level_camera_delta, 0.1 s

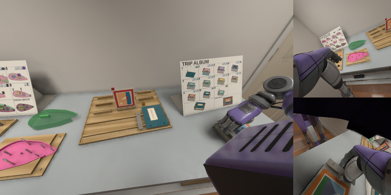R 365 391 258, -3 100 1, -95 -3 -31, 18, tips 14 30 125, 21 64 125, 4 63 125, -12 61 122. L -423 89 -107, 0 100 0, 49 0 -87, 96, tips 15 12 123, 21 -106 124, 4 -106 125, -13 -107 122. Base. Head -29 39. Camera 450, 0 63 78, 100 0 0

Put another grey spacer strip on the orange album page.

R500504500500500500485t499508498i500496499m500498499r499498500 B500500500
